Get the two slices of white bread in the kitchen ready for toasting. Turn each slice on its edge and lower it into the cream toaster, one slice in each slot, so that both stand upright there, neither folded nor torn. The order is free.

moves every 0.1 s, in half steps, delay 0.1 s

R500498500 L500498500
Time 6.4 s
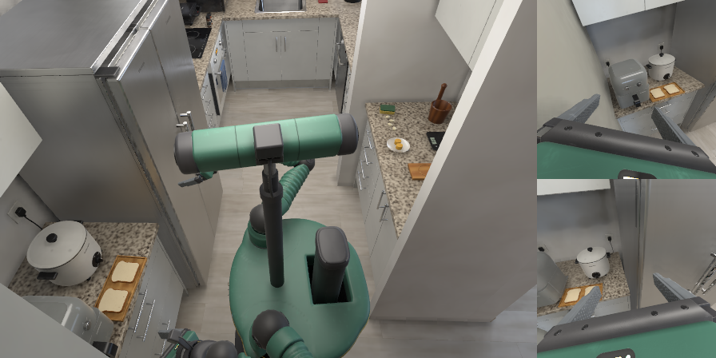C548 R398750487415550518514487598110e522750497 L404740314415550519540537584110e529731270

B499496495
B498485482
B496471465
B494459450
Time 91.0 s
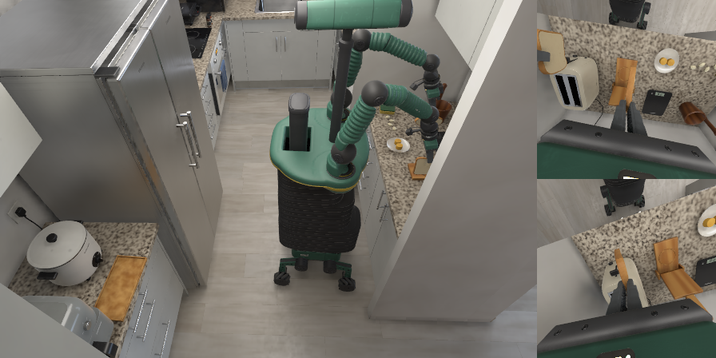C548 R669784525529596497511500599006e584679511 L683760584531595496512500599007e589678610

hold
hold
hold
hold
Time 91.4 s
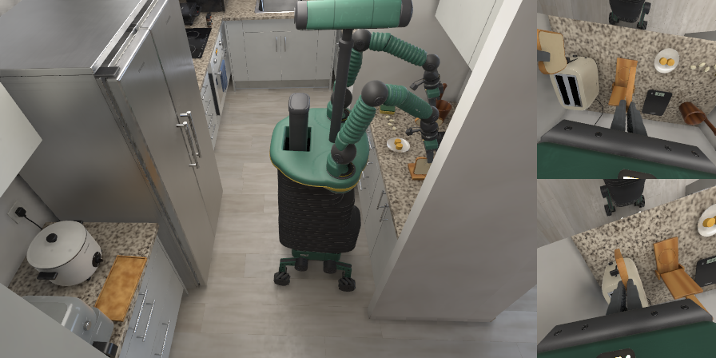C548 R669784525529596497511500599006e584679511 L683760584531595496512500599007e589678610

hold
hold
hold
hold
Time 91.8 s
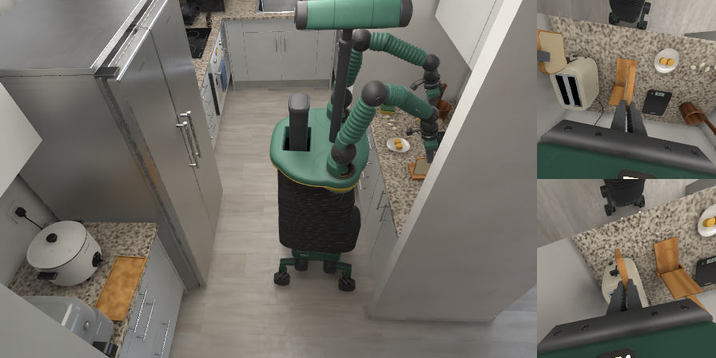C548 R669784525529596497511500599006e584679511 L683760584531595496512500599007e589678610

hold
hold
hold
hold
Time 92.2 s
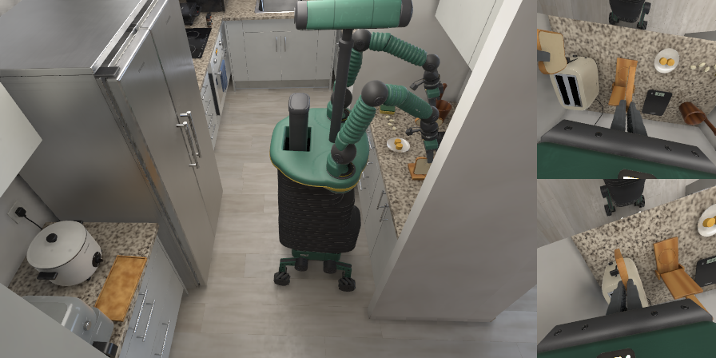C548 R669784525529596497511500599006e584679511 L683760584531595496512500599007e589678610

hold
hold
hold
hold
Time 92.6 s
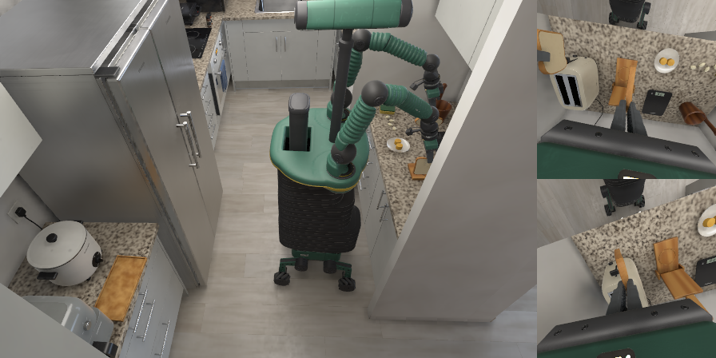C548 R669784525529596497511500599006e584679511 L683760584531595496512500599007e589678610

hold
hold
hold
hold
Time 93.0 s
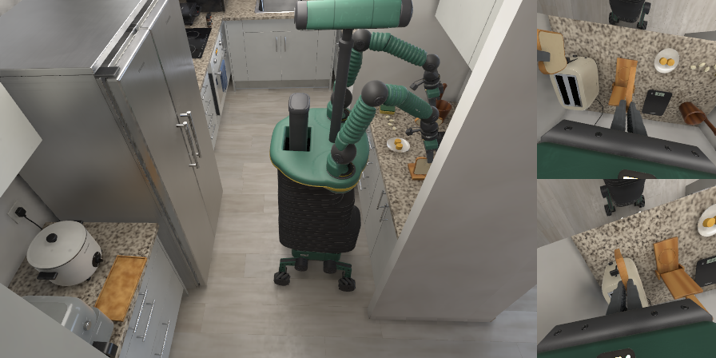C548 R669784525529596497511500599006e584679511 L683760584531595496512500599007e589678610

hold
hold
hold
hold
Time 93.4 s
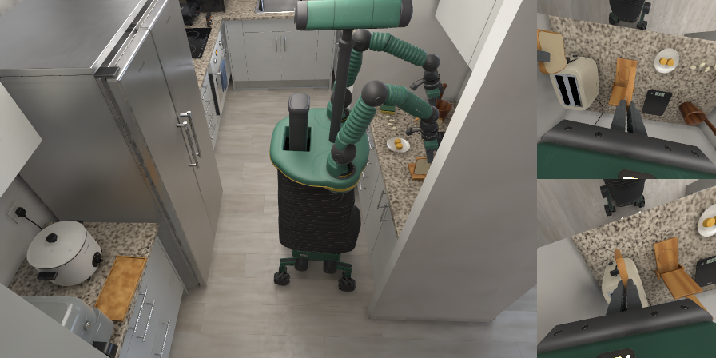C548 R669784525529596497511500599006e584679511 L683760584531595496512500599007e589678610

hold
hold
hold
hold
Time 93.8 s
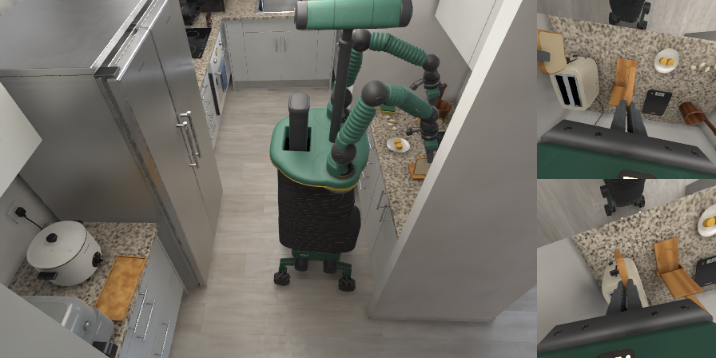C548 R669784525529596497511500599006e584679511 L683760584531595496512500599007e589678610

hold
hold
hold
hold
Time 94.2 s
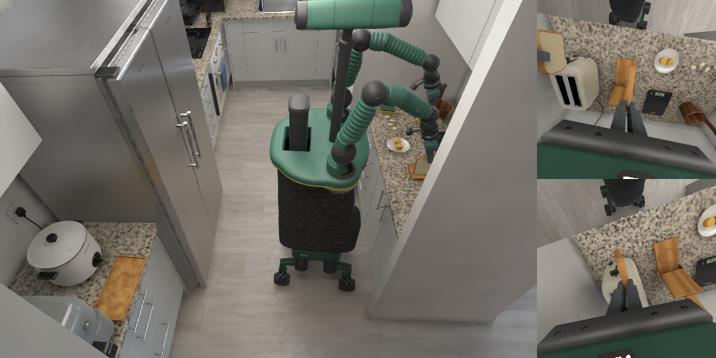C548 R669784525529596497511500599006e584679511 L683760584531595496512500599007e589678610

hold
hold
hold
hold
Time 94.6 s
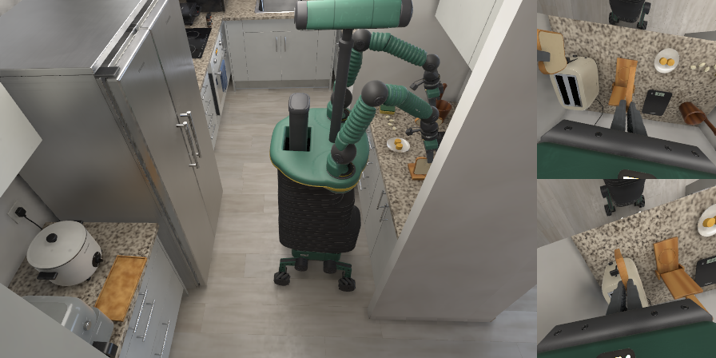C548 R669784525529596497511500599006e584679511 L683760584531595496512500599007e589678610

hold
hold
hold
hold
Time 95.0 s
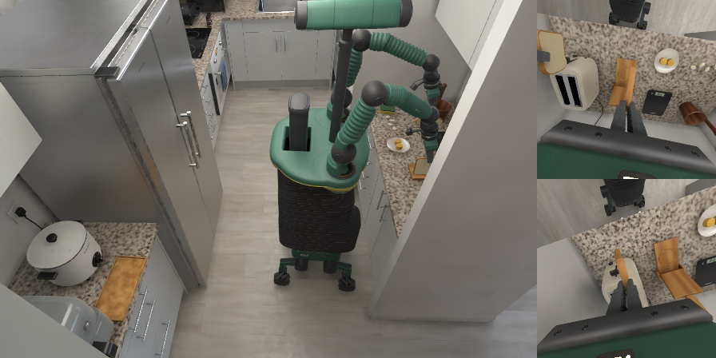C548 R669784525529596497511500599006e584679511 L683760584531595496512500599007e589678610

hold
hold
hold
hold
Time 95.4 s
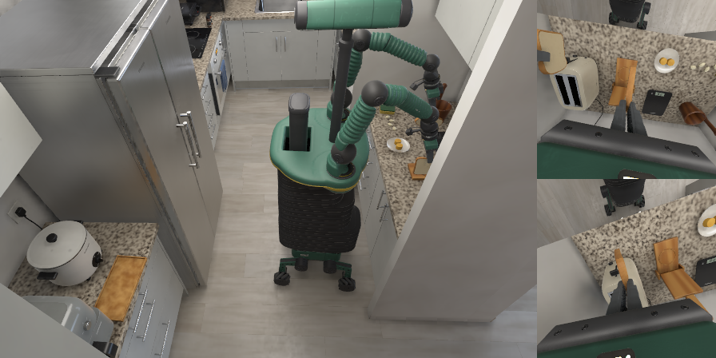C548 R669784525529596497511500599006e584679511 L683760584531595496512500599007e589678610

hold
hold
hold
hold
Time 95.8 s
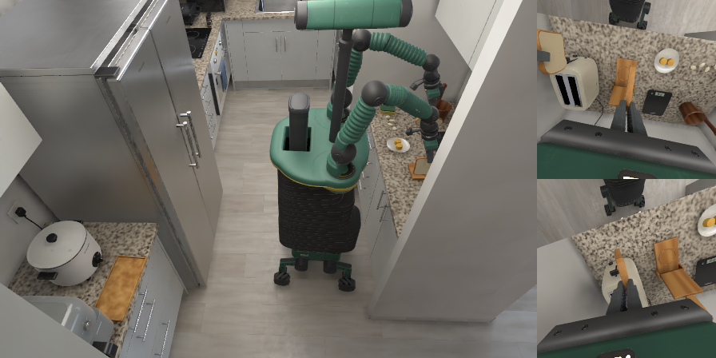C548 R669784525529596497511500599006e584679511 L683760584531595496512500599007e589678610

hold
hold
hold
hold
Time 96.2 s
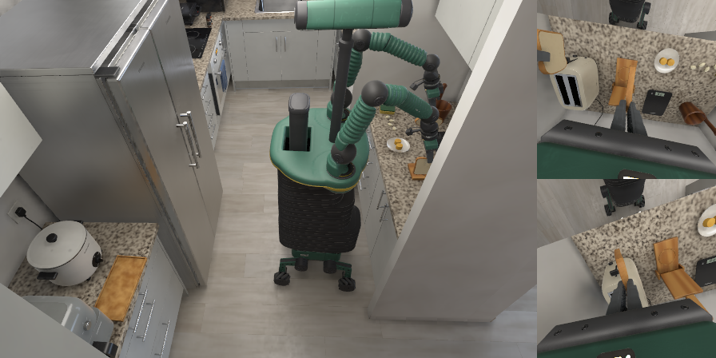C548 R669784525529596497511500599006e584679511 L683760584531595496512500599007e589678610

hold
hold
hold
hold
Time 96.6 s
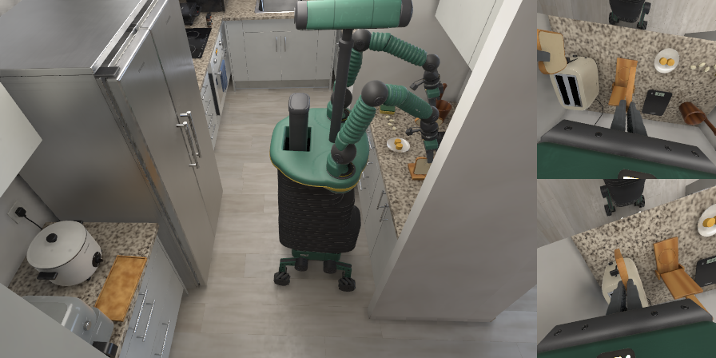C548 R669784525529596497511500599006e584679511 L683760584531595496512500599007e589678610

R504498495
R513498491500498500500
R527498483
R539500476499496498500
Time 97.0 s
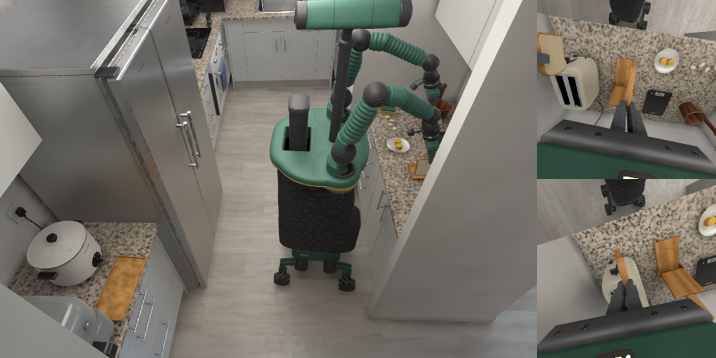C548 R671784524529596497511500599006e585679510 L683760584531595496512500599007e589678610

R551500468499494498500
R559500463499494498500
R565500460501494497500
R565500460501494497500
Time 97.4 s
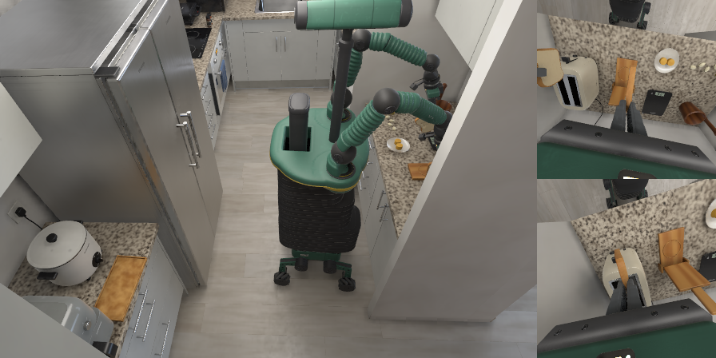C548 R683785517529596498507500600006e593683504 L684760584531595496512500599007e589678610

R563500461499494498500
R563500465499496498500
R562502473499496498500
R562504480498496496500
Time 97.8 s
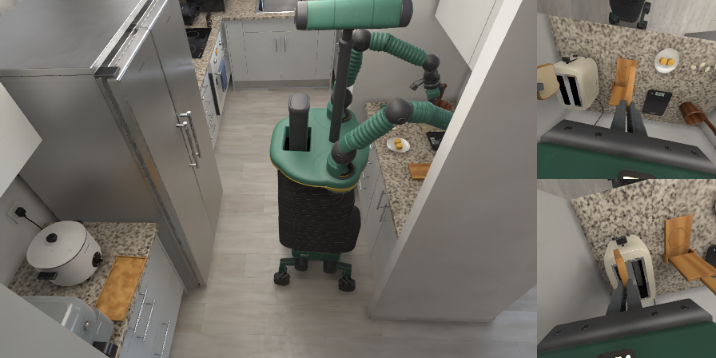C548 R697785509530595499503500600006e604689497 L683760584531595496512500599007e589678610

R560506488
R557506496
R550504500
R540504503
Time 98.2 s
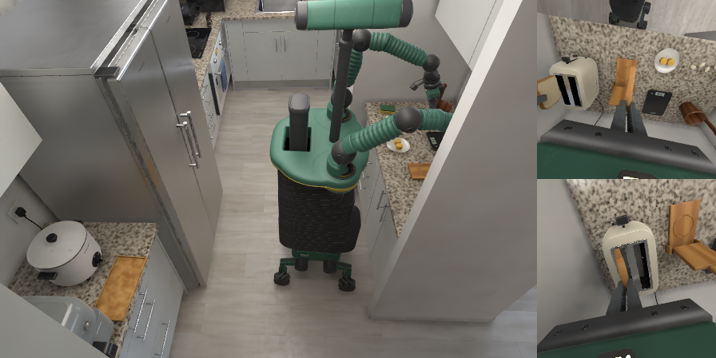C548 R710787506530595499502500600006e614697495 L684760584531595496512500599007e589678610

R528502505
R515498503
R505496502
hold
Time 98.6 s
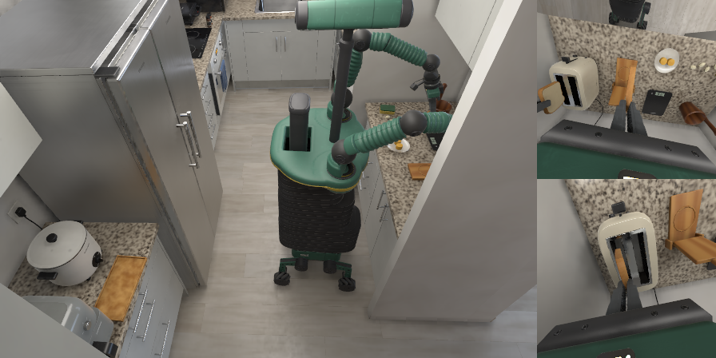C548 R715788506531595499502500600006e619702495 L684760584531595496512500599007e589678610

hold
R498496501
L498498501
hold
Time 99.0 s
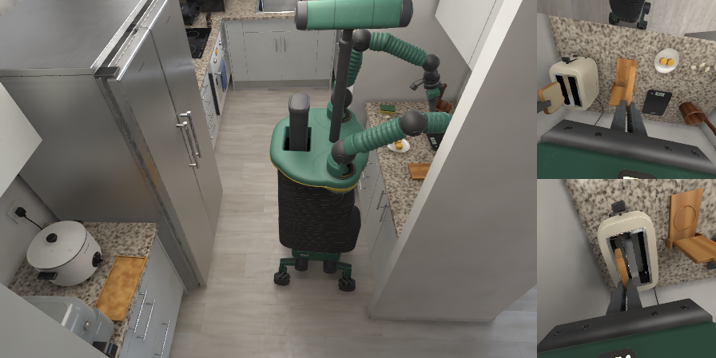C548 R716788506531595499502501600006e620702496 L683760584531595496512500599007e589678610

hold
hold
hold
hold
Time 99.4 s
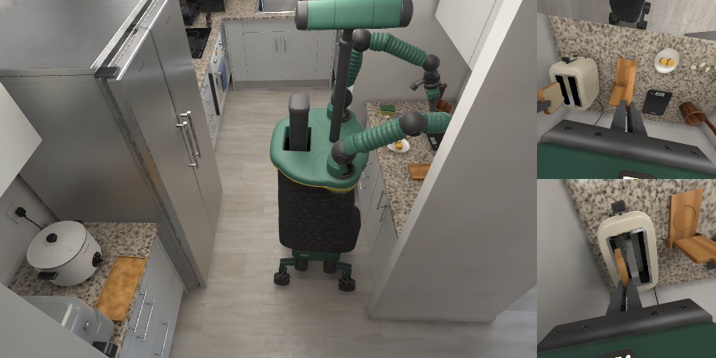C548 R716788506531595499502501600006e620702496 L684760584531595496512500599007e589678610

hold
R497504499
R497510499500502500500e506510490
R496520497e509512491
